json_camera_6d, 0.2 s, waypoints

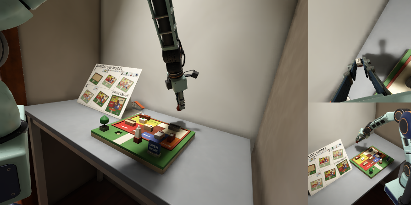R 138 9 733, 24 71 66, 23 62 -75, 21. Base. Camera 283, 10 -96 -24
{"arm": {"position": [0.138, 0.009, 0.733], "rotation": [0.944, -0.330, 0.010, 0.226, 0.624, -0.748], "gripper": 0.021}, "base": [0.000, 0.000, 0.000]}

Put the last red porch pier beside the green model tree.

{"arm": {"position": [0.129, 0.005, 0.724], "rotation": [0.977, -0.196, -0.088, 0.072, 0.683, -0.727], "gripper": 0.000}, "base": [0.000, 0.000, 0.000]}
